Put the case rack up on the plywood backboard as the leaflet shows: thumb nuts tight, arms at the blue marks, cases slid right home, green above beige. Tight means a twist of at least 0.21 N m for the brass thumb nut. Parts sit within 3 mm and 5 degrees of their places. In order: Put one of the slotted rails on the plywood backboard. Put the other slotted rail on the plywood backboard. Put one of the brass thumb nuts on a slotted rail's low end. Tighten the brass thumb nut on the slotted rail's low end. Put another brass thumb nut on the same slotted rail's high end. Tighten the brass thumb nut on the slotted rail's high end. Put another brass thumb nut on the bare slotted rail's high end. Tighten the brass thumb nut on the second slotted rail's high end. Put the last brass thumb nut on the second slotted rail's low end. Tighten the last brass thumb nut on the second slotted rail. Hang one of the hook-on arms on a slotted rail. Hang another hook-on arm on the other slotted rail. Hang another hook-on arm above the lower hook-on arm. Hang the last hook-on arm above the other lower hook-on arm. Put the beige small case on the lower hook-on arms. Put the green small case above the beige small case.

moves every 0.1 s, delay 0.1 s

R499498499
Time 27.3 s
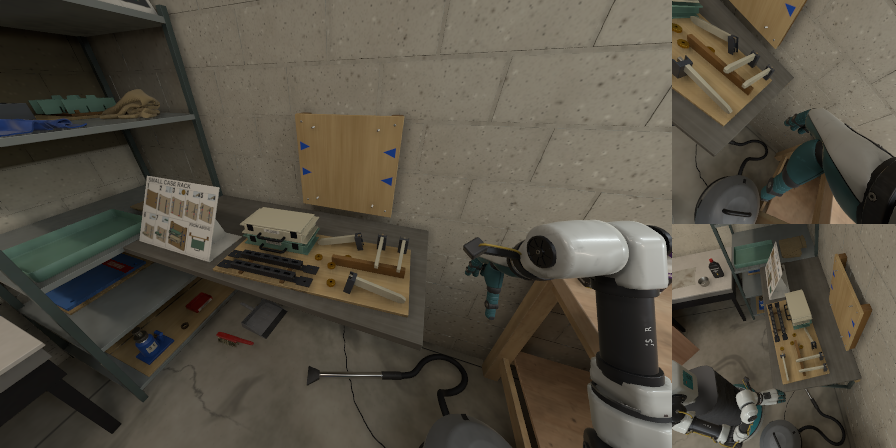C532 R576593335500600500518500598096t515488623i521606624m504606625r487607622l472604602e593605265 E511529

R498498500
R498497502501501501500
R497496505503502502500
R497494508505503504500
R495492512506504506500
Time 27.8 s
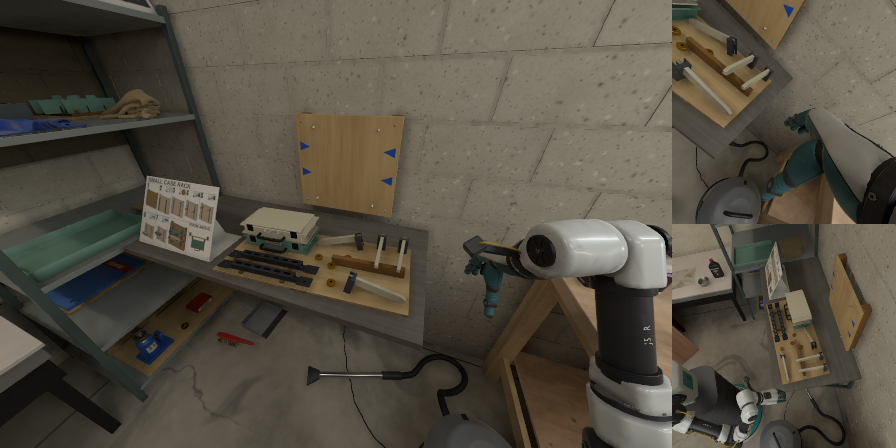C532 R575592336498600502519499598096t515488623i521606624m504606625r487607622l472604602e592605266 E511529

R495490516508505507500
R494488520509506509500
R493485523511507511500
R492482526513509514500
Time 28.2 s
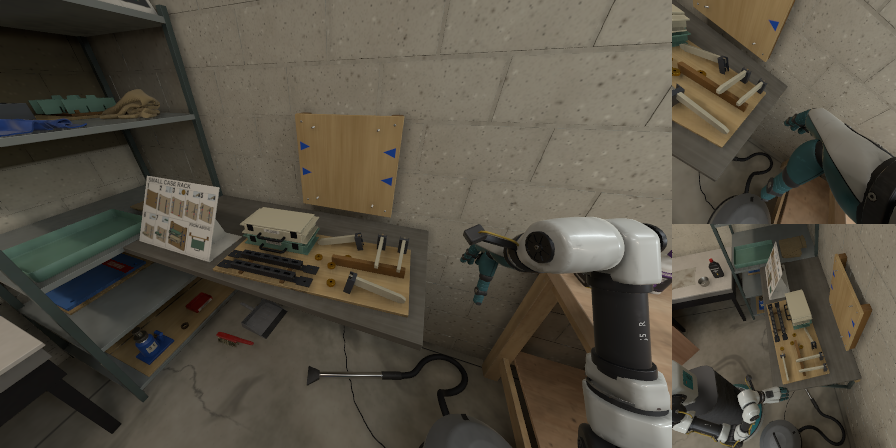C532 R574589343489599512526491596096t515488623i521606624m504606625r487607622l472604602e591605267 E511529

R492479527514510516500
R492476529515510518500
R492473531516510520500
R492469532517510523500
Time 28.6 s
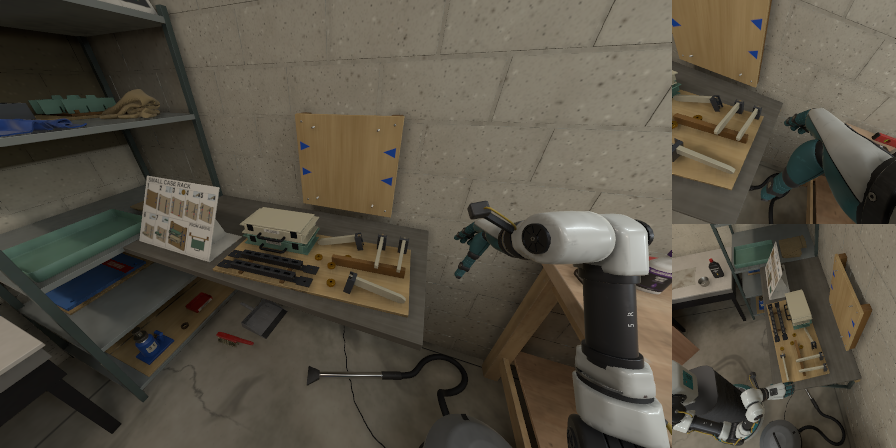C532 R570581355471590532541482589096t515488623i521606624m504606625r487607622l472604602e590604269 E511529

R493465532519510526500
R494461532520510528500
R496458530520509530500
R498455528520508532500
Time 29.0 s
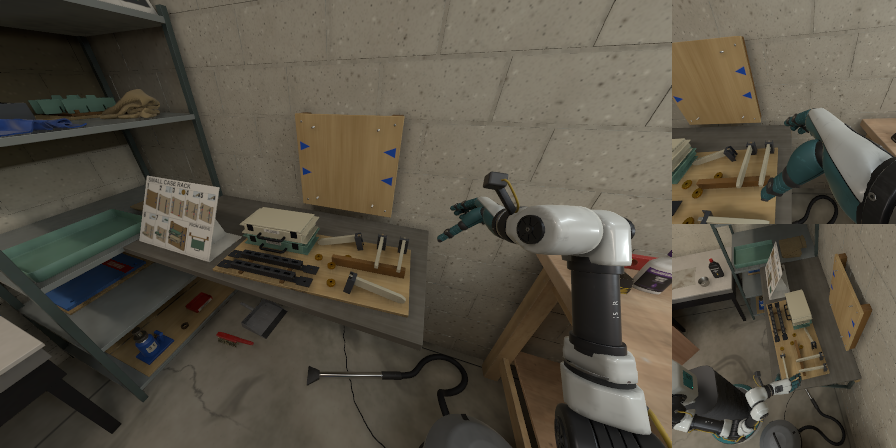C532 R567567369450565557560479577096t515488623i521606624m504606625r487607622l472604602e587603272 E511529

R500454525520507533500
R502452522521506535500
R504451519521505537500
R507451515522503538500
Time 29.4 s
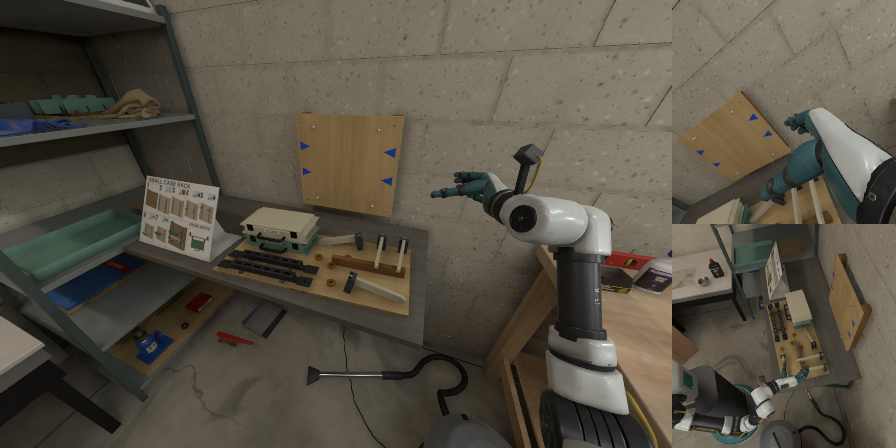C532 R567547380436520574574491566096t515488623i521606624m504606625r487607622l472604602e584601276 E511529

R511451510523501539500
R514455506523499538500
R516456502524497539500
R517459498524495539500
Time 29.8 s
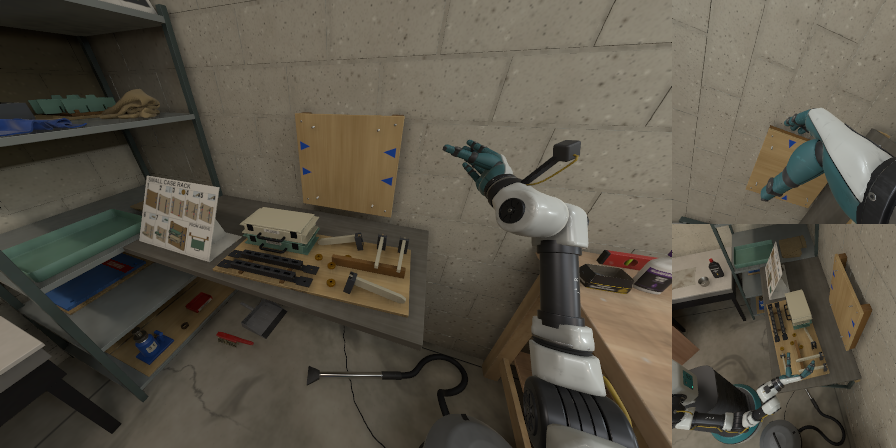C532 R572526385442463572574511566096t515488623i521606624m504606625r487607622l472604602e580600280 E511529

R519464494524494538500
R520468491525492536500
R521473489526491535500
R521478487526490533500
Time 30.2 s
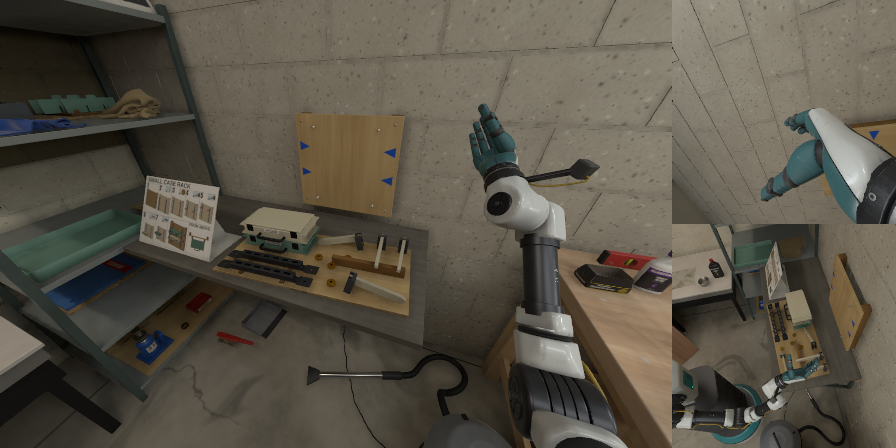C532 R581510383468418548558523578096t515488623i521606624m504606625r487607622l472604602e576597284 E511529

R520482485526489531500
R518486484527488529500
R517492484526488527500
R515495483526488524500
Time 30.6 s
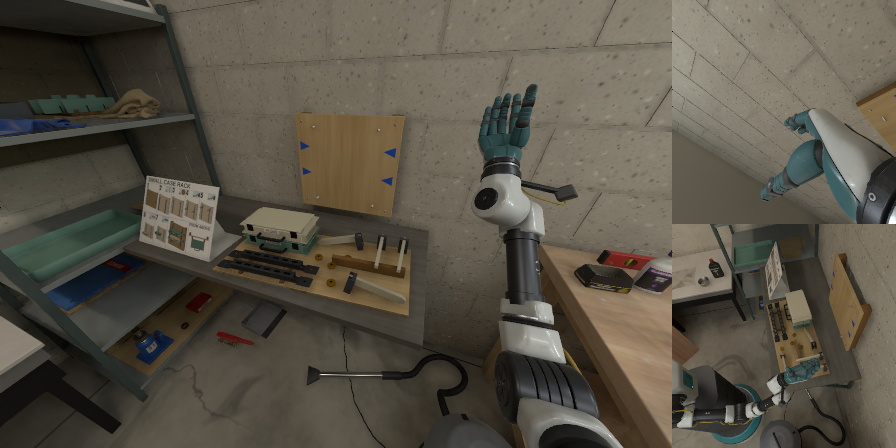C532 R591503376505401512537513592096t515488623i521606624m504606625r487607622l472604602e572595288 E511529

R513498483525489522500
R512500484525489519500
R509502485524489517500
R508504485524490515500
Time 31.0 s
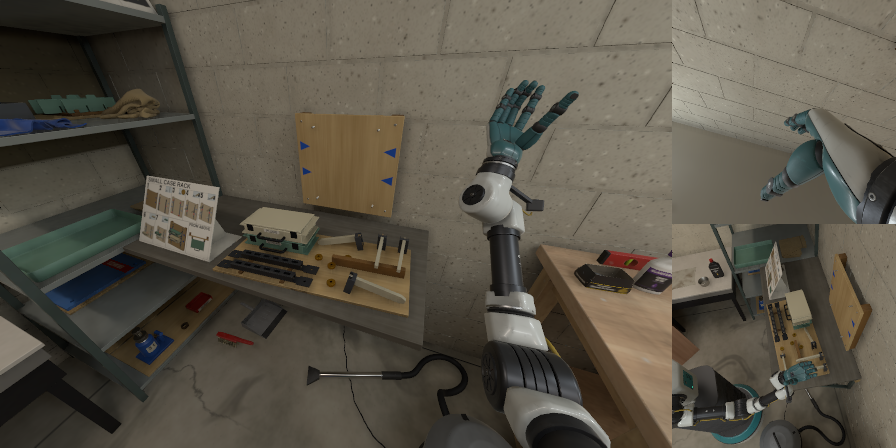C532 R599502369536408481521488597096t515488623i521606624m504606625r487607622l472604602e568592290 E511529

R505506486522491513500
R504506487521492511500
R503506488519493509500
R501505489517494508500
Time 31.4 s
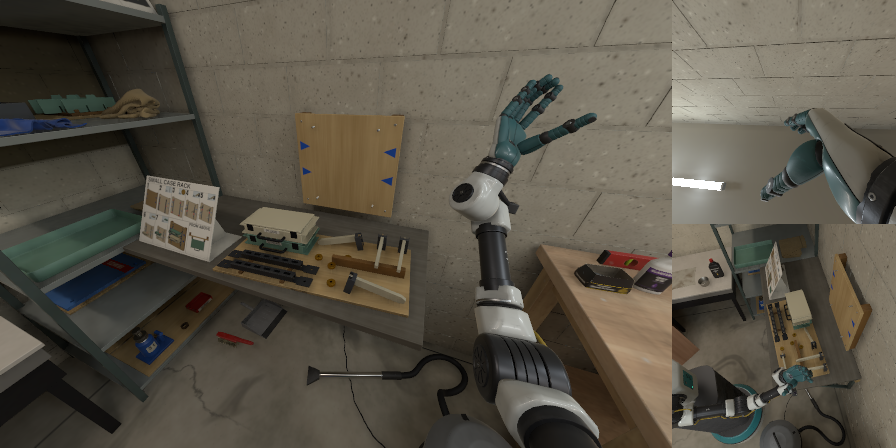C532 R603506363555426461513461591096t515488623i521606624m504606625r487607622l472604602e565590292 E511529

R500506491515495506500
R499504492513496505500
R499503493511496504500
R499502494509497503500
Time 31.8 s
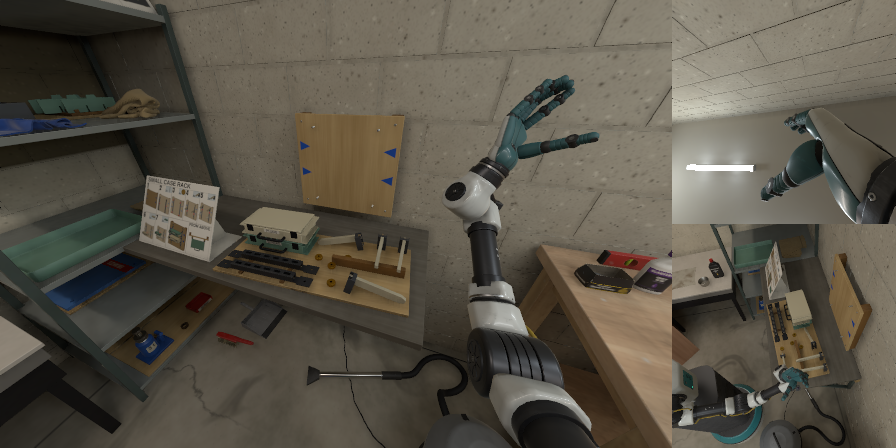C532 R604509359565442451510444582096t515488623i521606624m504606625r487607622l472604602e563589294 E511529

R499502496507498502500
R498501497505499501500
hold
hold
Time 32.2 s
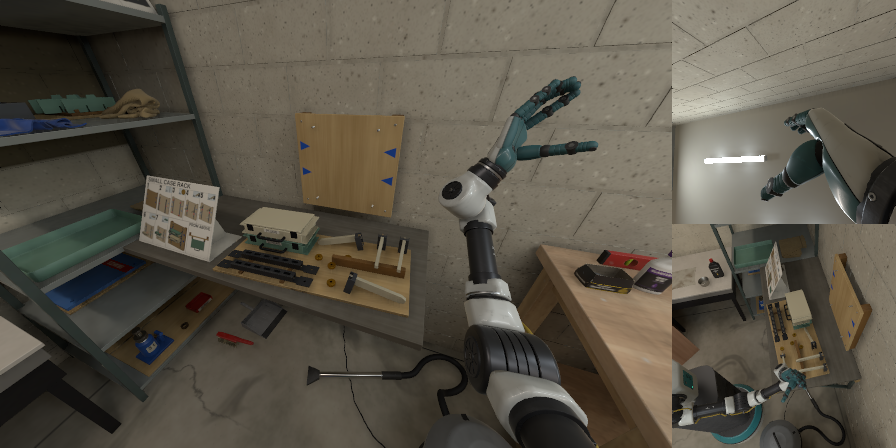C532 R604511357569449448510436576096t515488623i521606624m504606625r487607622l472604602e562588294 E511529

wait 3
R498497498
R497496497
hold
hold
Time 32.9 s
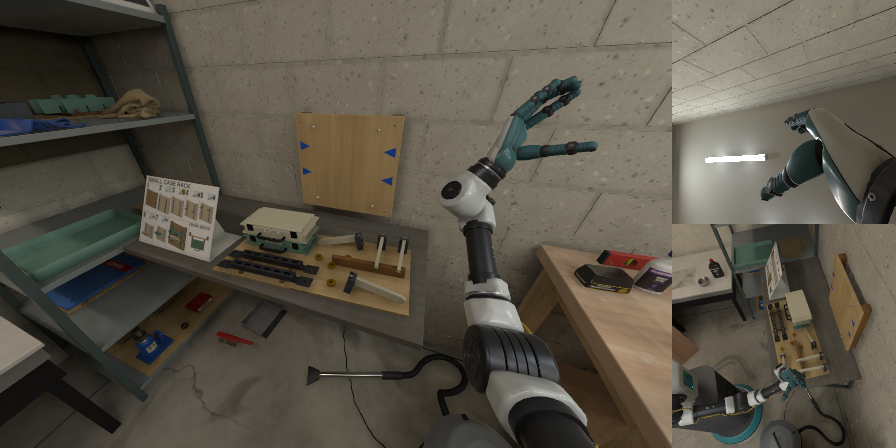C532 R604511357569449448510435576096t515488623i521606624m504606625r487607622l472604602e561588294 E511529

hold
B500500501
B500501505
B501502514
B501503524
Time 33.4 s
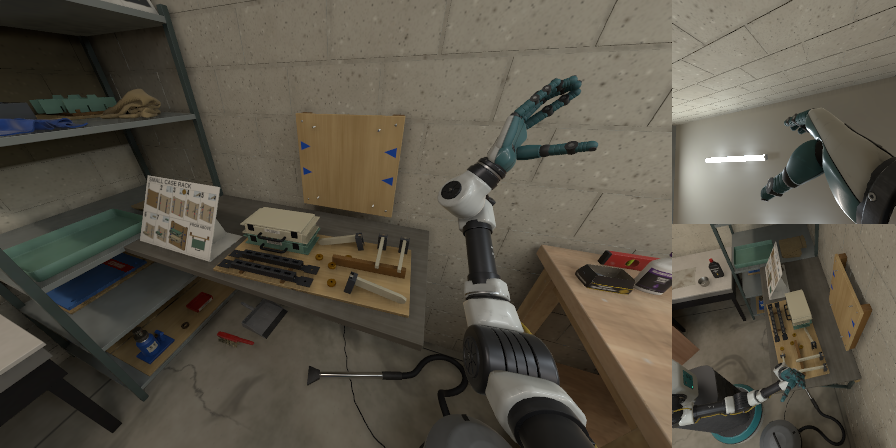C532 R604511357569449448510435576096t515488623i521606624m504606625r487607622l472604602e561588294 E511529

B502505534
B502506543
B503507551
B503508559
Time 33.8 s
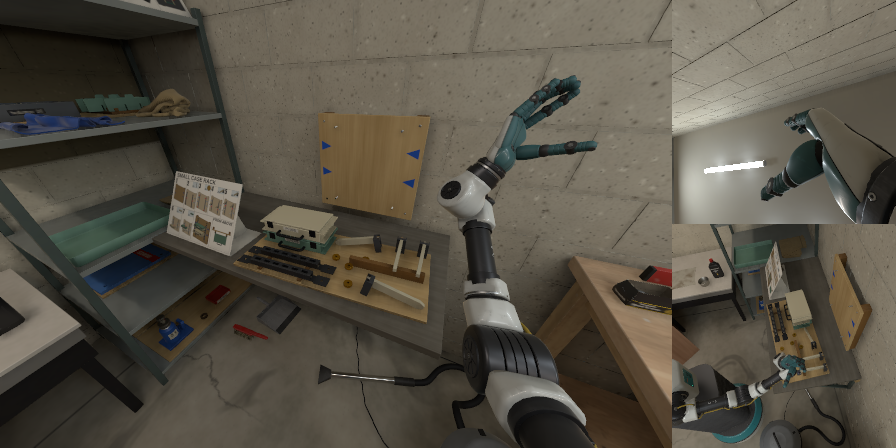C532 R604511357569449448510435576096t515488623i521606624m504606625r487607622l472604602e561588295 E511529

B503509565
B503510571
B504511576
B504511580
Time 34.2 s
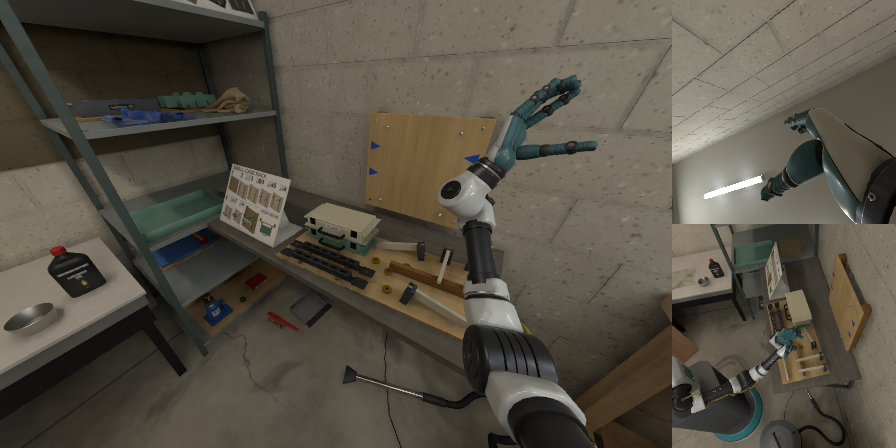C532 R604511357569449448510435576096t515488623i521606624m504606625r487607622l472604602e561588294 E511529

B504511581
B504512583
B504512584
B504511582
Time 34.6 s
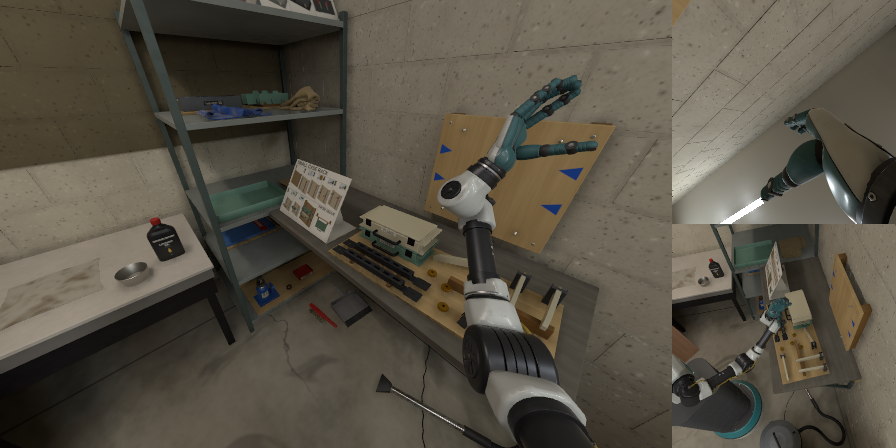C532 R604511357569449448510435576096t515488623i521606624m504606625r487607622l472604602e561588294 E511529

B504511580
B503511575
B503510572
B503509567
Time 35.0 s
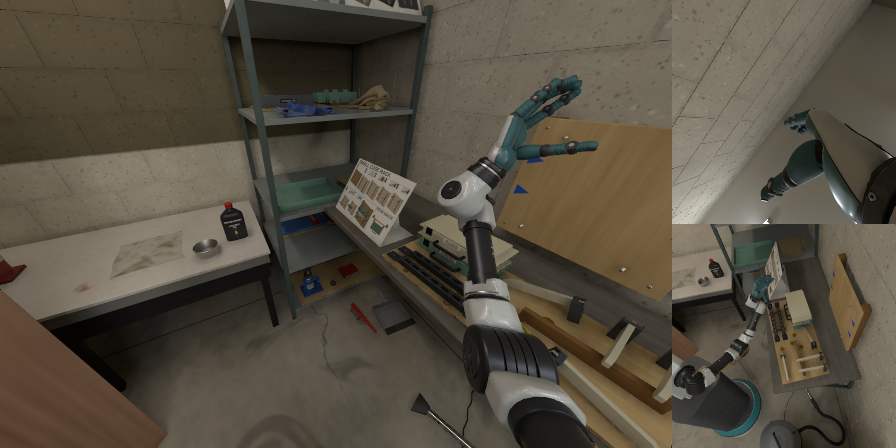C532 R604511357569449448510435576096t515488623i521606624m504606625r487607622l472604602e561588294 E511529

B503508560
B503508551
B503506544
B502505535
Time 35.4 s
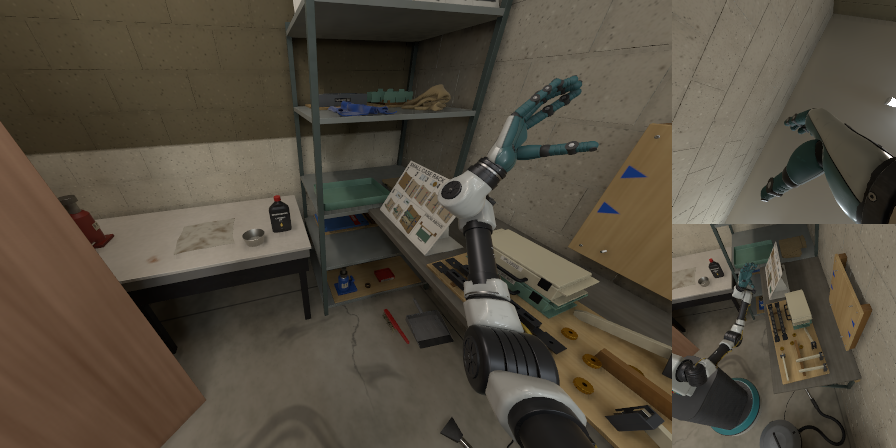C532 R604511357569449448510435576096t515488623i521606624m504606625r487607622l472604602e561588294 E511529

B501503526
B501502516
hold
hold
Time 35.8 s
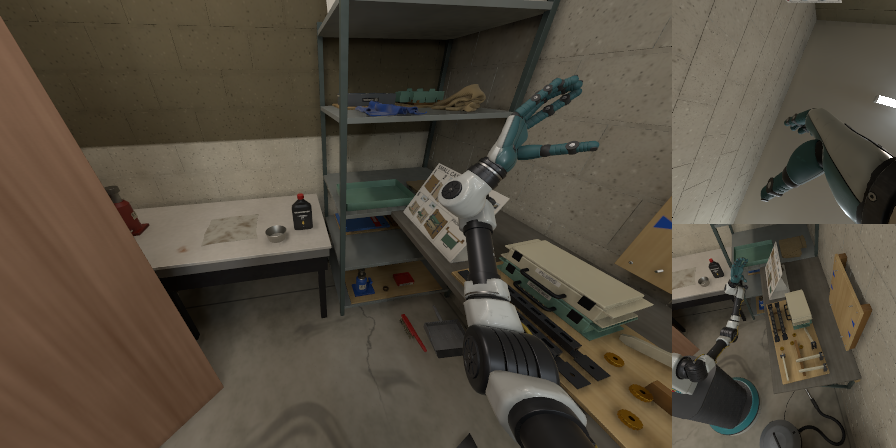C532 R604511357569449448510435576096t515488623i521606624m504606625r487607622l472604602e562588294 E511529

hold
hold
hold
R498499499
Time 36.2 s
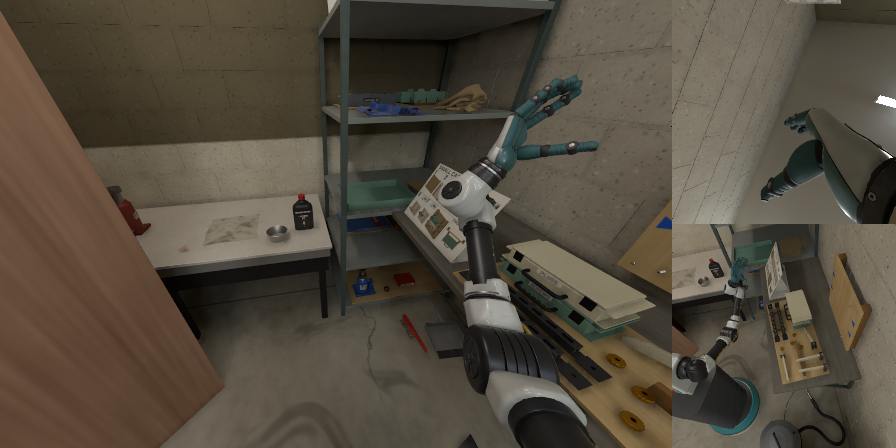C532 R604511357569449448510435576096t515488623i521606624m504606625r487607622l472604602e561588294 E511529

R499505500e501506501
R499514500e501516502
R499520500e501524503
R499516499e501523503
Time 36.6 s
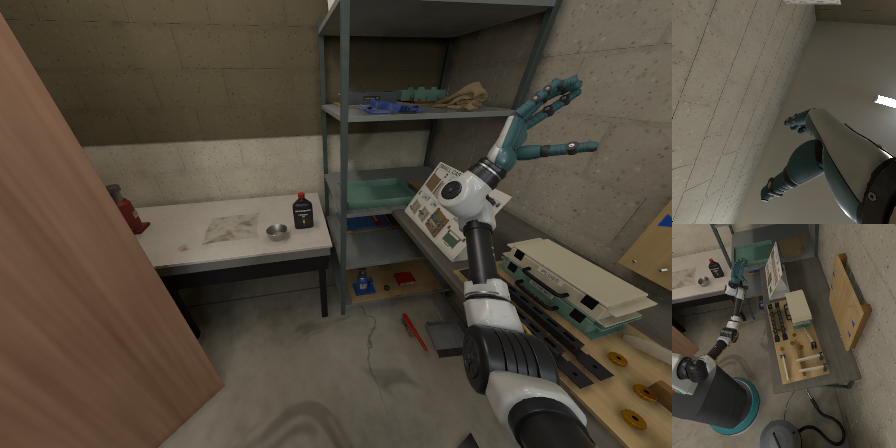C532 R604511357569449448510435576096t515488623i521606624m504606625r487607622l472604602e561588294 E511529

R498507498e501514502
R498499496
R497495496
hold
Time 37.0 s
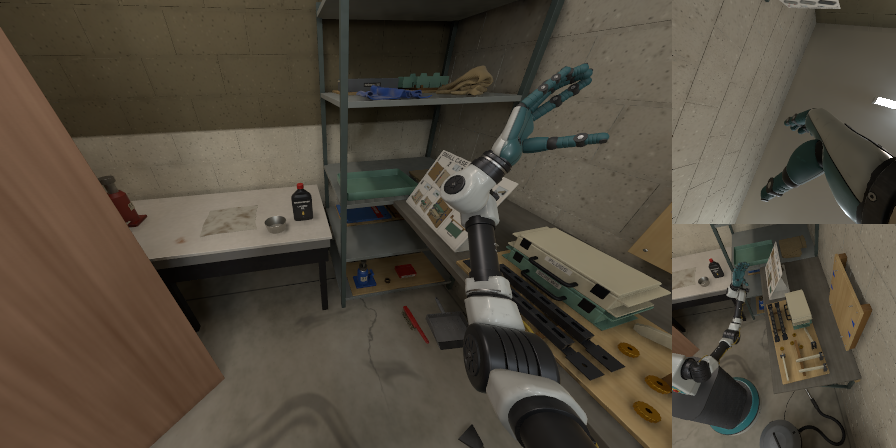C534 R603510354569449448510435576096t515488623i521606624m504606625r487607622l472604602e561589292 E511529

hold
R499500500
E498500
E484502
